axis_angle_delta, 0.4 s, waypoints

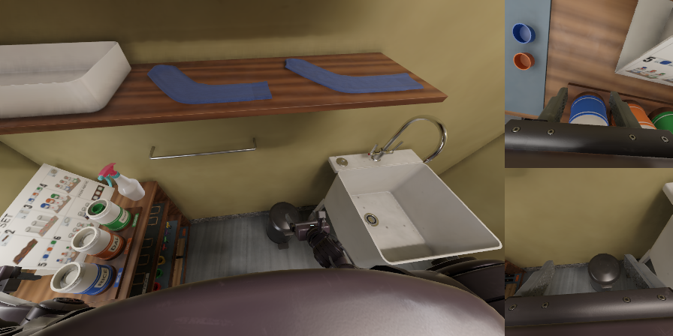R 362 -237 986, 78 0 -62, 0 -100 0, 104. L 230 730 953, 0 0 -100, 99 14 0, 62. Base. Head -7 53. Camera 127 -7 1650, 60 -7 -80, -12 -99 0

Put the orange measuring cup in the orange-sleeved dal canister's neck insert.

right rotation: -0.61 -0.79 -0.08 0.1
left position: -8.5 -0.1 -4.6; rotation: 0.13 0.16 -0.98 2.5
base: 0.0 0.0 0.0
